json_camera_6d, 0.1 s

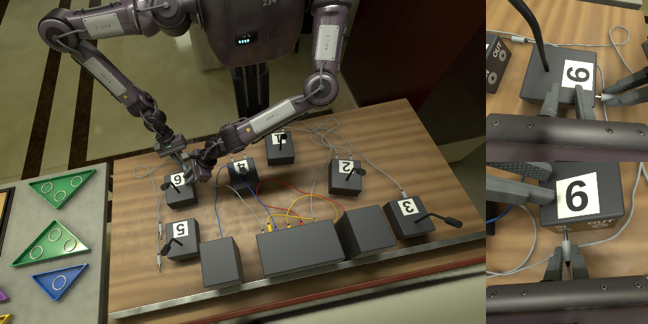R -238 12 1079, 36 77 53, -93 34 15, 13. L -206 64 1004, -60 53 60, -27 -84 47, 22. Base. Camera 976, -9 -46 -88
{"right": {"position": [-0.238, 0.012, 1.079], "rotation": [0.064, 0.546, -0.836, -0.929, 0.339, 0.150], "gripper": 0.013}, "left": {"position": [-0.206, 0.064, 1.004], "rotation": [-0.754, -0.117, -0.647, -0.274, -0.838, 0.472], "gripper": 0.022}, "base": [0.000, 0.000, 0.000]}

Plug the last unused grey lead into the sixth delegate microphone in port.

{"right": {"position": [-0.238, 0.015, 1.077], "rotation": [0.061, 0.539, -0.840, -0.928, 0.341, 0.151], "gripper": 0.000}, "left": {"position": [-0.208, 0.070, 1.015], "rotation": [-0.762, -0.111, -0.638, -0.274, -0.837, 0.473], "gripper": 0.022}, "base": [0.000, 0.000, 0.000]}
